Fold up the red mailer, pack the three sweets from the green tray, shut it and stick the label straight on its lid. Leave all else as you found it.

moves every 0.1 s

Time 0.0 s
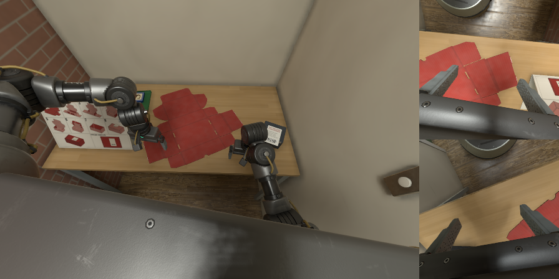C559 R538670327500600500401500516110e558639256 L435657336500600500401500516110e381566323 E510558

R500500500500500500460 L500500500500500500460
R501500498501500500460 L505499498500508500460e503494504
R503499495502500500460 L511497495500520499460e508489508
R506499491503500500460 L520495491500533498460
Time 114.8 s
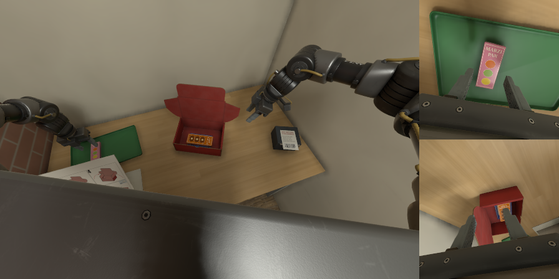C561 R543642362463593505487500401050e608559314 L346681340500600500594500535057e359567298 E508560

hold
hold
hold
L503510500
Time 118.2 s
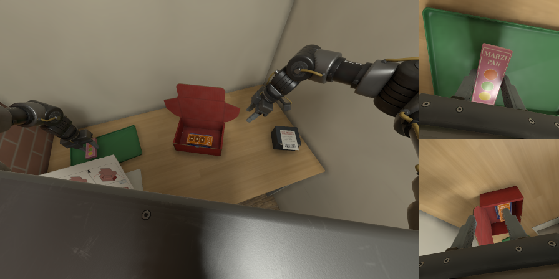C561 R543642362463593505487500401050e608559314 L346684340500600500594500535045e360570298 E508560

hold
hold
L500501500
hold
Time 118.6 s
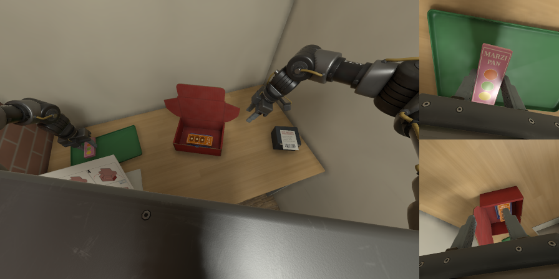C561 R543642362463593505487500401050e608559314 L346682339500600500594500535045e359568297 E508560

R499497500500500501497 L508491501500498500500
R497491501500500502500 L522475504500495500500
R494485503501500504500 L540467509501490500500
R492481505501500505497 L555472513500485500500
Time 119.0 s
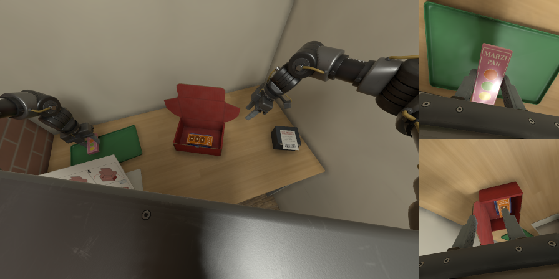C561 R541638363459591505487500401044e608558315 L356674342500600501590500543045e357563296 E508560

R491480505501500505500 L563483514500482500500e508493514
R490478506501500505497 L568490517500481500500e515498522
R489478506501500506500 L569493517500481500500e520501527
R489477506501500506500 L570494517499481499500e524505529
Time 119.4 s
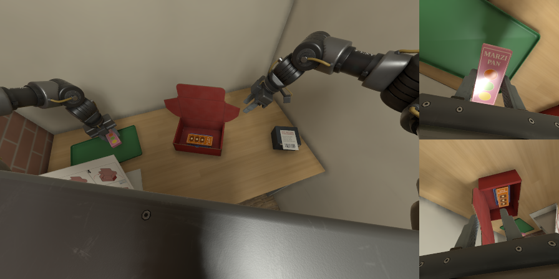C561 R537630365453588506487500401041e609555314 L383670348499600500576500565045e362562303 E508560

R490478506500500506500 L569493516499480499500e528505531
R490478505500500506500 L571493516500480500500e532507532
R490478505501500506500 L570493516500480500500e536507533
R490478505501500505500 L569494516500481500500e540508533
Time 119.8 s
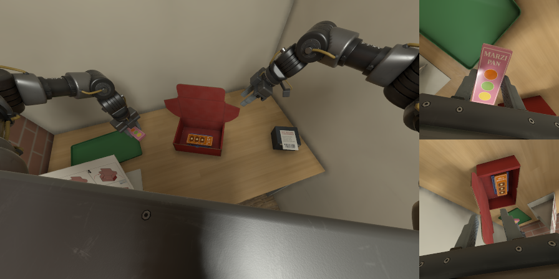C561 R532621367446584507487500401041e609553314 L410667355500600500556500583045e374564316 E508560

R489479506501500505500 L569494515500481499500e543507532
R487482507501500505500 L569495512500482500500e546507530
R485487509500501505500 L570496507500483500500e549508528
R482492511500500505500 L572498502500485500500e551510525
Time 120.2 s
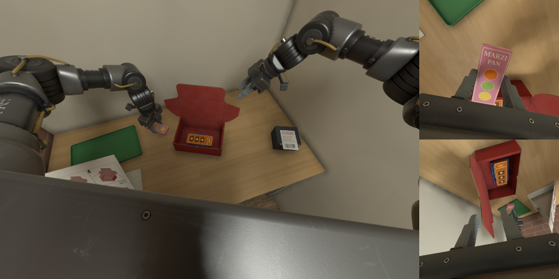C561 R528615370442581508487500401041e607551315 L434665359500600500538500593045e391567328 E508560

R480496513499500505500 L571500498500486500500e550510520
R479498513500500504500 L570501497500487500500e554511518
R478498513500500504500 L570502497500488499500e556510515
R479498513500500504500 L569505495500490499500
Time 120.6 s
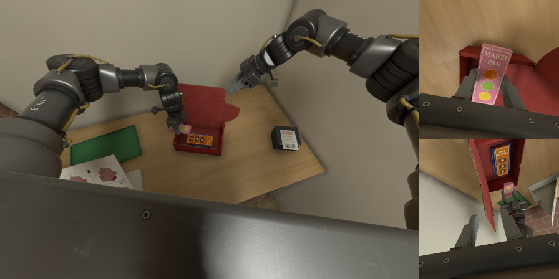C561 R520614375437577507487498401041e600552318 L462666359500600500520500598045e413571335 E508560

R481498512500500504500 L564515494500493500500
R484498510500501503500 L556529493
R489499507 L540540494
L521544496
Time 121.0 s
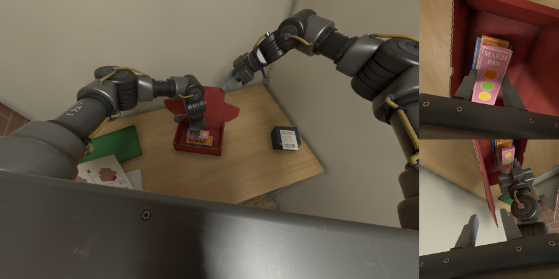C561 R513613379434574507486497401041e593553321 L485678356500600500514501599045e434580336 E508560

L505536499
R499499499500500500500 L499524500
L499512501
L499507501
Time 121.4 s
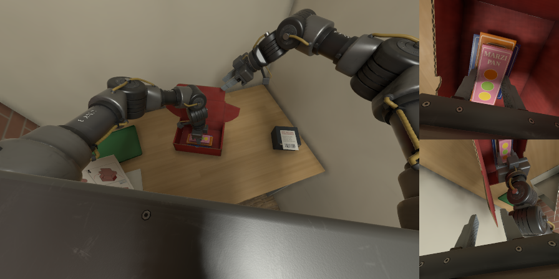C561 R513613379434574507486497401041e593553321 L486687357500600500514500599045e439586334 E508560

L500504500500500500514
hold
hold
hold
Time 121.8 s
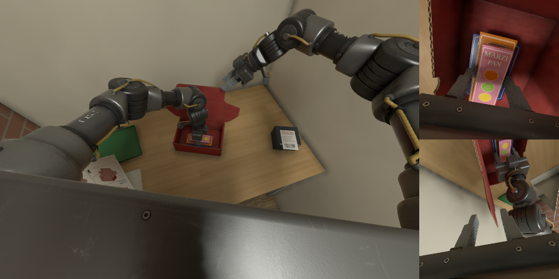C561 R513613379434574507486497401041e593553321 L486688356500600500514500599059e439587333 E508560

L499500500
hold
hold
R492509500501500500495 L499487501502499500500
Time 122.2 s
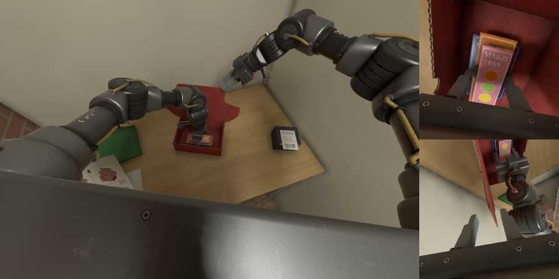C561 R513613379434574507486497401041e593553321 L486688357500600500514500599059e439587333 E508560

R484517499501499500483 L496475500505499499461
R478524499 L488475493507500499500e469484506
R477524502501500500477 L480485482509500498461
R480521502 L476494475509500498500
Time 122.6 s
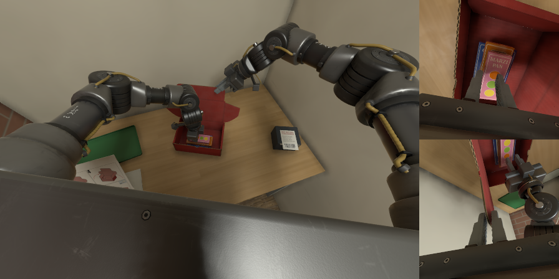C561 R505622379434574508487498401010e587558322 L481679352501599511513489599017e429583335 E508560

R485516501500500500490 L478498474509500498500
R493508501 L487500483506500499500
R498506498502500500500
R499507495512500498500 L500500500
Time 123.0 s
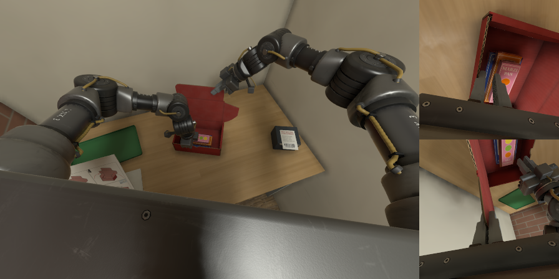C560 R502624380434574509487501401002e583561323 L476679347503598518513482597014e419584334 E508560

R499508492524500496500e536512489
R498510486537500495500e544520484
R497512483545500494500e541530480
R496514484549499494500e532543478
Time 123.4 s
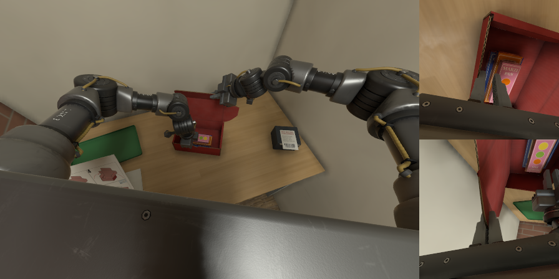C560 R501625374439564547489552415002e598566318 L476679347503598518513482598014e419584333 E508560

R497516490546499495500e519552477 L500501501
R498517496543499495500e507554478
R499517499540500495500
R500517500540500494500
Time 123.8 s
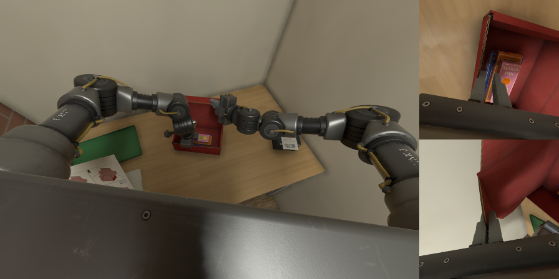C561 R500631372442530576494591459002e602586309 L476679347503598517513482598014e419584333 E508560

R500518501542501494500
R501518502543501494500
R502517502542502494500e457549479
R502511501529502495500
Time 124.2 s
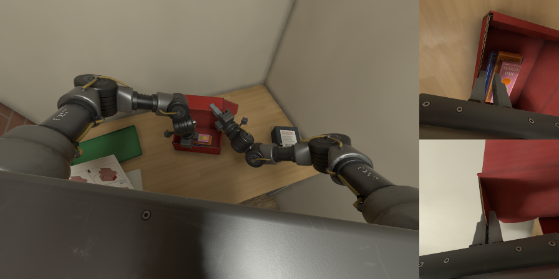C561 R501637372442493581500600509002e590608300 L476679347503598518513482598014e419584333 E508560

R501500498500502499500
R501490497474502503500
R500485496459501506500e540453520
R499484496456500506500e536444523
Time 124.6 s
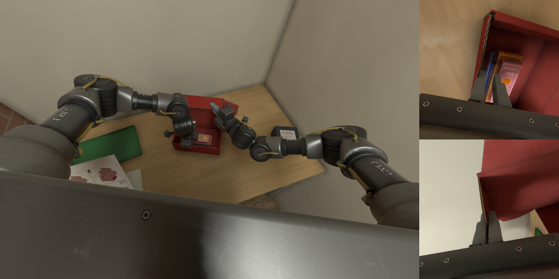C560 R500633371443515581497598480002e595601304 L476679347503598518513482598014e419584333 E508560

R499486497457499506500e528442522
R500489498463499505532e518449518
R500495498478500503500
R501500498491500501500
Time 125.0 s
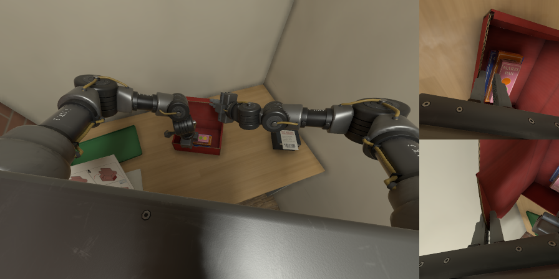C561 R501630370442544569492581442012e604582311 L476679347503598517513482598014e419584333 E508560

R500502499
hold
R500499500
R502498497500500500506 L498496500500500500540
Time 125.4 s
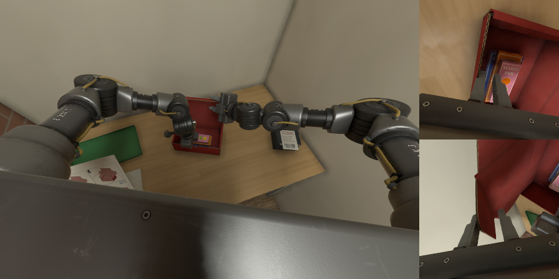C561 R501629370442544568492581442040e603582311 L476679347503598517513482598014e419584333 E508560

R511491487499500500500 L492481501500501496540
R522484478496501501522 L482466504499501491540
R535483476491503503500 L461466510497498486540
R542489481484505505500e536472487 L444474516496495483527
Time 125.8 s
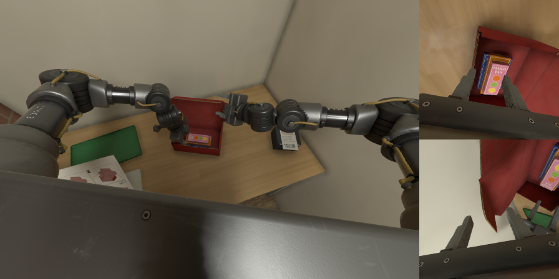C561 R510624363442548566489576435062e612578307 L466668349515598515510483598057e403578331 E508560

R549497492476509507500e534466488 L432481520496493480500e411482458
R550506501471512508500e528469489 L435480525496491479500
R547515509471516510500e519482490 L446474535497486478500
R543520514473519512500e512492492 L459466546497481477500
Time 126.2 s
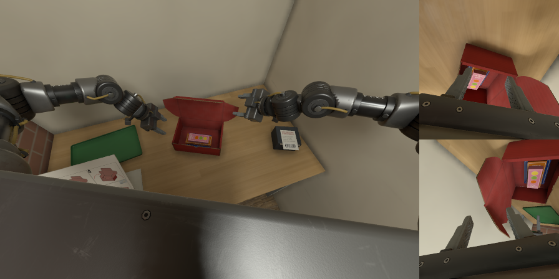C561 R530627364446563556468546417062e625567303 L443659360540590515490488599063e375571314 E508560

R537523515475520513500 L467463551497478477500
R534525518476521513500 L470464555497478477500
R530525525479521511500 L482471560498480482500
R526524533482520510500 L495478563500483488500
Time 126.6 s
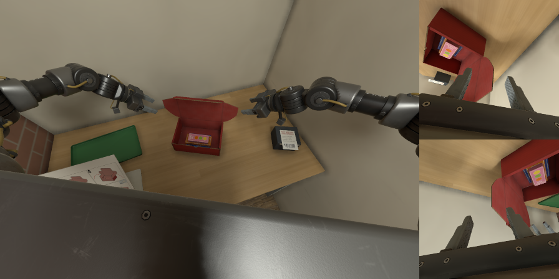C560 R542637372450571550440512421062e626569301 L433646383558577527461498592063e368569310 E508560

R521521536487516508500 L504484558501486492500
R516517532492512505500 L505489545501489495500
R509508519496506502500 L504494525500494497500
R502502506 L502497508
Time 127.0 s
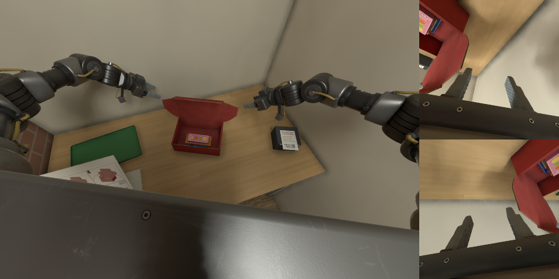C561 R547643382452573548429499430062e620572303 L433642397559573534450501586063e375570315 E508560

hold
hold
R498501501 L501502500
R490509507499500500500 L505509503499499501500
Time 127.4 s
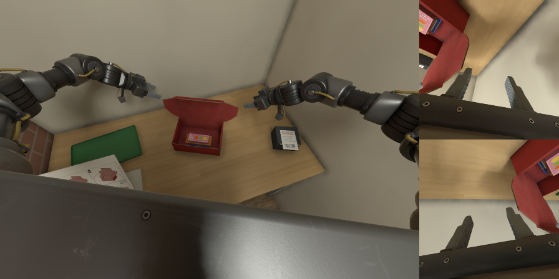C561 R547643383452573548429500430062e620573304 L434643398559573534449500586063e376571317 E508560

R480515511498500500500e477506514 L509516504
R479513506499499500500e481505511 L509513499
R487504497502500500500 L505506492501499500500
R495499484506504499500 L500499483505496499500
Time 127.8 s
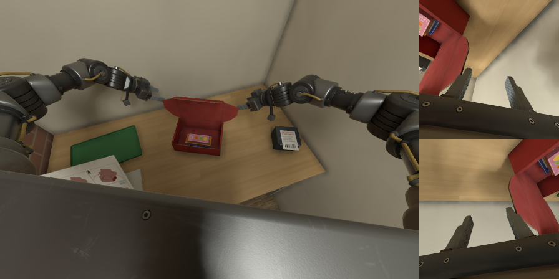C561 R540647384452574547429499429062e614575307 L437647397558574534448501586063e378573316 E508560

R498497475508508499500 L497497475508492498500
R498498472507512500500 L496497472507488499500
R495500474503513501500 L498499474503487499500e476501474
R489501476501511501500 L504501475501489498500
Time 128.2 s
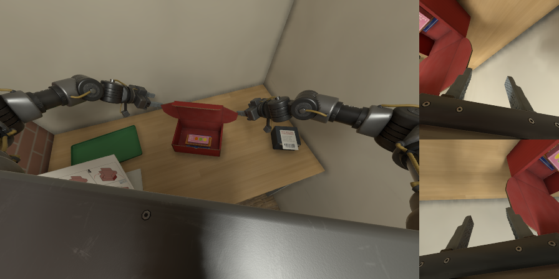C560 R540646374462570561419505442062e620579302 L435646387551570550435494576062e367575306 E508560

R483502478500506501500e497506500 L511502474500494498500
R476501482500497501500 L520501476500504499500
R474501488500487500500 L523501481500513500500
R472501496500478499500 L527501489500522501500
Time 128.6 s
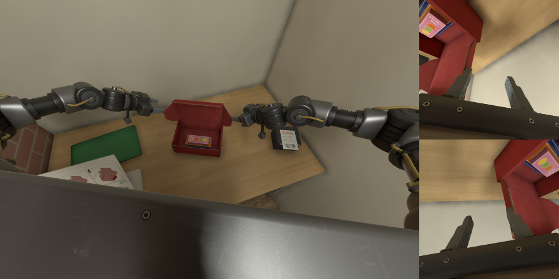C560 R533646368459570559421506439062e618581303 L440646379554570548438494578062e364575302 E508560

R473501504499472498500 L528501497499529501500
R473501509499463498500 L529502502499537502500
R474501512499456497500e468477527 L529502505500544503500
R475501512499451497500e453473533 L529501504500550504500
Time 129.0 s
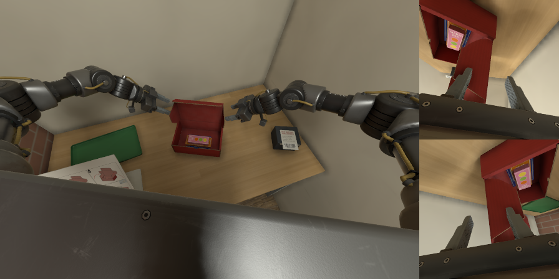C561 R521647370437572529466507406062e610576310 L452647379568572513488493599063e375574314 E508560

R477501509499454498492e441476534 L527501503500547503492
R476508502500472503500 L525507498500529497500
R476515497501494509480 L522514493499507492486
R477514497501507513500 L515513490498497493500
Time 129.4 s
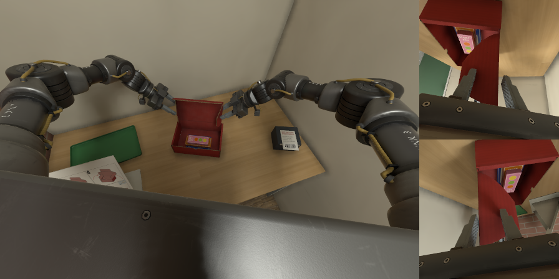C561 R512651370427568508496507400039e594573316 L461651376572568490520493598049e393571327 E508560

R481505504502510513478 L508504496
R488500511501507508500
R494501513500503504490
R498501512500501501491
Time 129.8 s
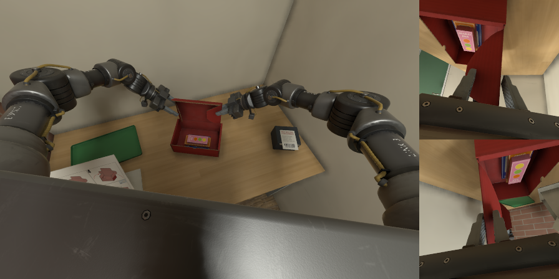C561 R508651375421560514488507401016e593581315 L462651377573568491519493598049e393574328 E508560

R499501508500501500492 L499501501500500499500
R499500503500501500495
hold
L502499500
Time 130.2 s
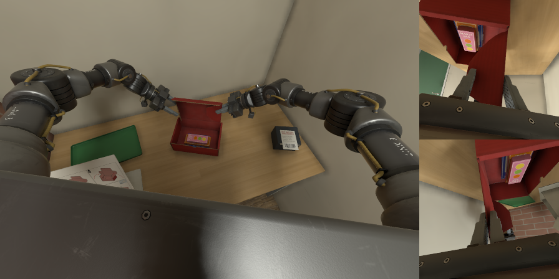C561 R508651376421560513488506401006e591581316 L462652377574567491519493598049e394574327 E508560

R501500502501501500500
hold
R500500501501501500490
hold
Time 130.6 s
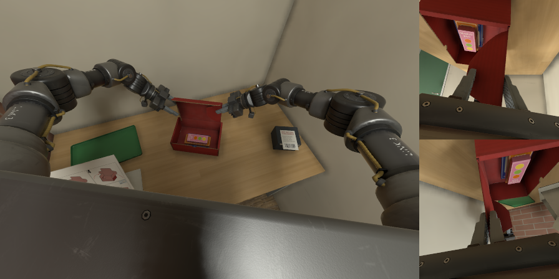C561 R508651376421560513489507401005e591581316 L462651377574567491519493598049e394574327 E508560

R500501496507502499500 L500502494506500499500
R498503487518502498500 L499506485517501498500
R497506479527501497500 L497510478526501497500e452515463
R497509475530501496500 L496513475530500496500e454516460
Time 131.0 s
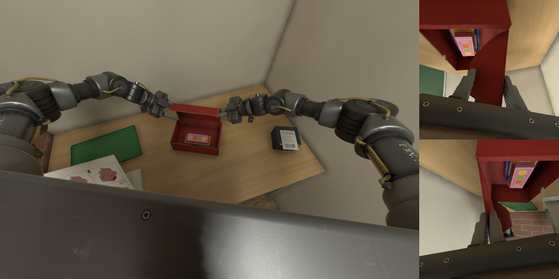C561 R507652371423557527490531406005e599583312 L461654372575565507519469593049e383577320 E508560

R497511477531502497500 L497515477531500495500
R498514478530502497500e517527477 L497518479530500495500
R499516480530501497500 L498520482530500496500
R499518481530501497500 L498522483530500496500
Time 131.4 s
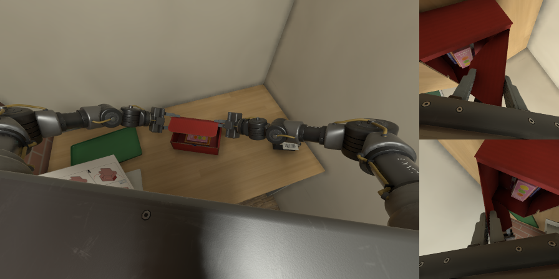C561 R506658362426545550492568427005e606593303 L460661364579553531516433572049e372585305 E508560

R499515485524501498500 L493518487525500497500
R500509492512501499500 L484510494
L474502503505499500481
L469497509
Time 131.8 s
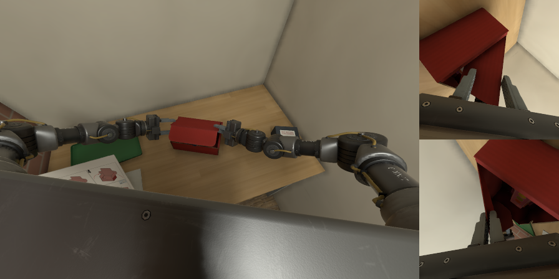C561 R505661359427538556493579439005e606601298 L454664363580545540514421559044e368591298 E508560

L472490504494498502460
L477483492483494506464
L483477483475491510500
L486476478471489512500
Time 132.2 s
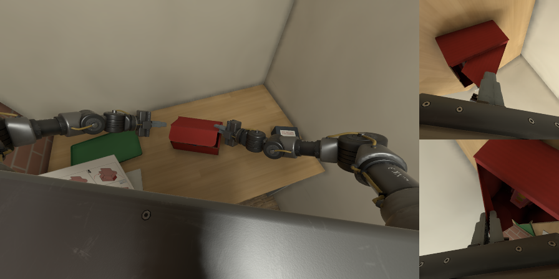C561 R506661359427538557493578438005e606601298 L445657360572561535515439577000e362581296 E508560

L489477479471490512500
L495478479471492513500e502470517
L502480479471494515500
L509481479470496517500
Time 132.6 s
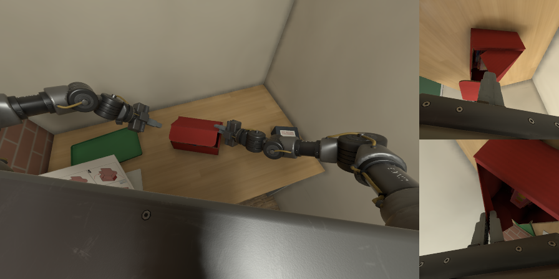C561 R506661359427538557493579439005e606602298 L443649351556582514512475596000e361569301 E508560

L512483480473498516500
L512485483477499514500
L508490488484500510500
L504495494492500506500
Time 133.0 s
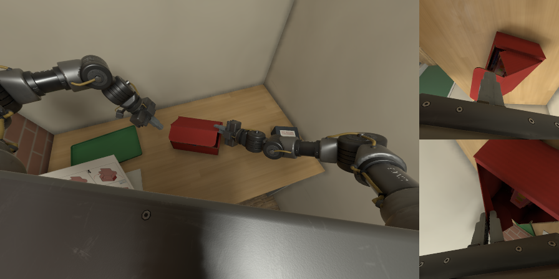C561 R505661359427538557493579439005e606602298 L447644345542590491512504599000e371564314 E508560

L501499498497500502500
hold
hold
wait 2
L501500500
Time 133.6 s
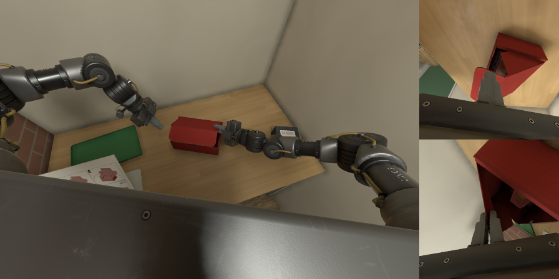C561 R506661359427538557493579439005e606602298 L447644345541590490512505599000e373564315 E508560

hold
L501500500
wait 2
L518500497499501502500
L538500494497502504500
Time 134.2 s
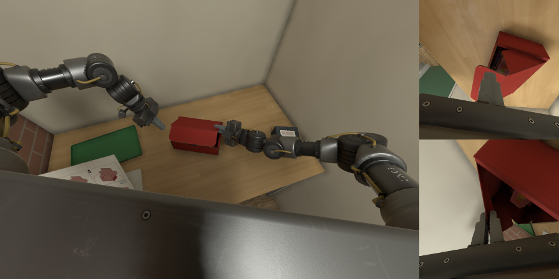C561 R506661359427538557493579439005e606602298 L449644345541591490512506599000e374564316 E508560

L557500492495503506500e550501537
L564500491495502508500
L566503486495502507500
L564507481496501505500
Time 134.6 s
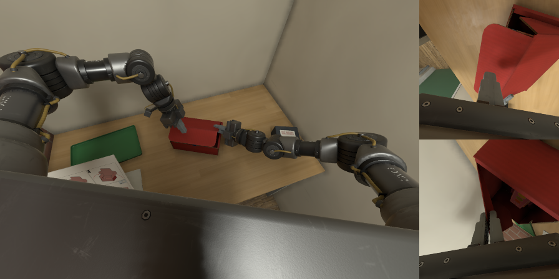C561 R505661359427538557493579439005e606602298 L472644341532593482515514598000e395565330 E508560

L559510480496501504500
L551511482
L532515491501500501500
L513520499505500500500
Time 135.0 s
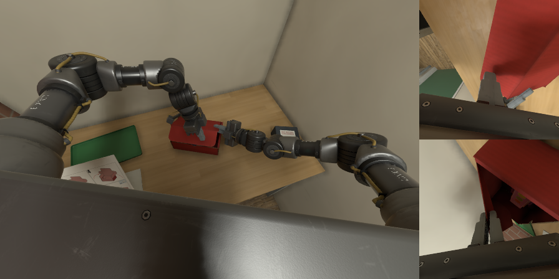C561 R505661359427538557493579439005e605602298 L492649335528594479515517597000e415571336 E508560

R500499501500500501500 L502522506512500498500
R500499501499500501500 L500521508518500497500e490510495
L500517510520500497500e489511494
L501515510519500497500e491514493
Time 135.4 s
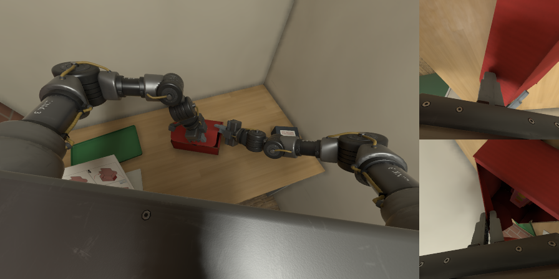C561 R506661359427538556493578438005e606601298 L493658338531595501516493599000e413575335 E508560

R500499499501500501500 L502514511518500497500e491515493
R500500498502500500500 L501513510516500497500
R499501497503500500500 L501512509515500498500
R499502497504500500500 L501512508514500498500
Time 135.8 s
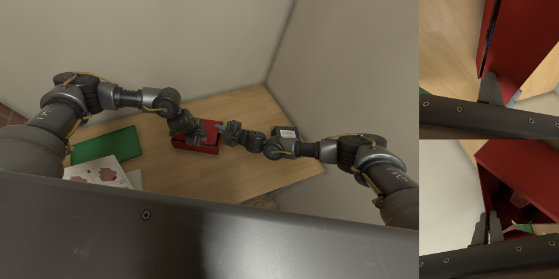C561 R506661359427537558493580440005e606602297 L494661341534592520515474595000e410581332 E508560

R499505495507500500500 L500514505511499498500
R498507494510499499500 L500517501508499499500
R498509493512499499500 L499518499
R498509493512499499500 L499517498502500500500
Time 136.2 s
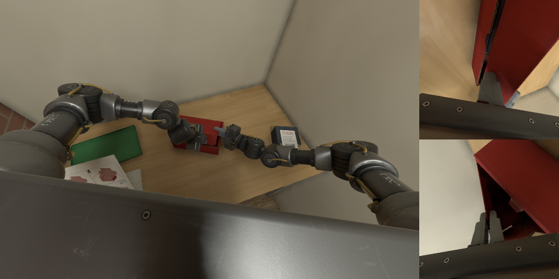C561 R506664357428529563495588453005e604607294 L494668342535588530514463592000e408587329 E508560

R498509493512499499500 L499517497
R498509494511499499500 L499516495
R498506495507499500500 L499511496
hold
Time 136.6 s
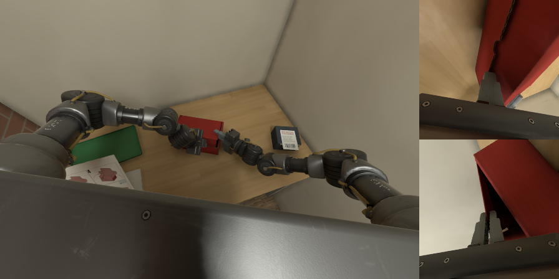C561 R505667356428522566497594465005e601613291 L493673340536588531514462592000e407591326 E508560

hold
R499500498500499501500 L500501501
hold
hold
L499498495499500500500
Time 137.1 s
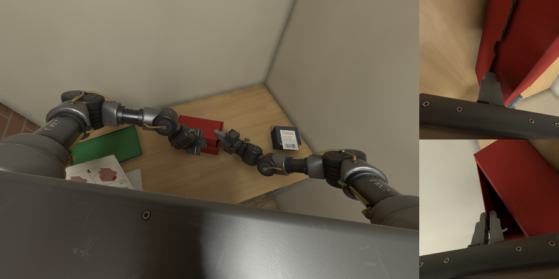C561 R505667356428522566497594465005e600613290 L493673340536588531514462592000e407592326 E508560

L497494489498500500500
L495484490497500501500
L492473495497500502500e501477511
L491467500497500503500
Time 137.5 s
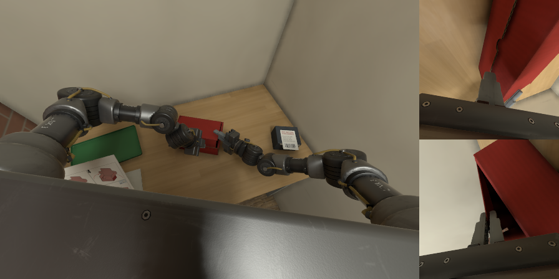C561 R505667356428522566497594465005e601613290 L492668337535589528514465593000e407588328 E508560

L490466504496499504500
L491472518492499506500
L492482533489498508500
L493501538489498508500
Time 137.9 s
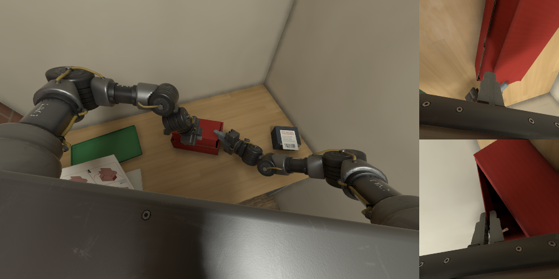C561 R505667356428522566497594465005e600613291 L488657341529593522515473595000e409576334 E508560

R500500500500500500516 L495517530492499505500
L497518516
L498508506
L499501501
